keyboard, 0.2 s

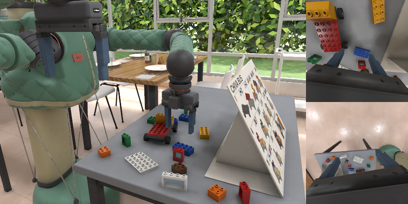R -148 89 448, 0 100 0, -95 0 33, 107. L 80 337 727, 0 100 0, 81 0 -58, 74. Base. Camera 1154, -1 32 95, 100 2 0

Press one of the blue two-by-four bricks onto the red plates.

L> d5 f8 s17 e2
